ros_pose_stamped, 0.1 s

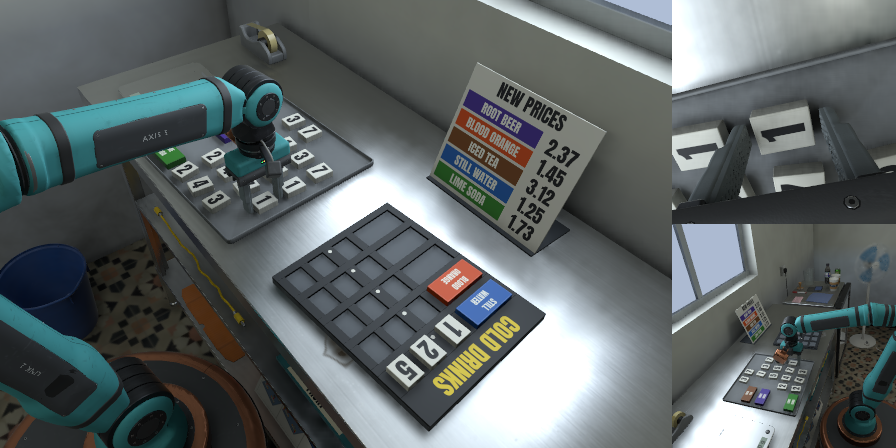R 438 36 22, 0 0 -100, -100 3 0, 57. Camera 32 -649 730, 46 54 -70, 76 -65 0
pose: {position: {x: 0.4378, y: 0.0362, z: 0.0222}, orientation: {x: -0.696, y: 0.718, z: 0.001, w: 0.001}}
gripper: {position: 0.0566}

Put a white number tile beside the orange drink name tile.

pose: {position: {x: 0.4373, y: 0.0361, z: 0.0222}, orientation: {x: -0.696, y: 0.718, z: 0.001, w: 0.000}}
gripper: {position: 0.0166}
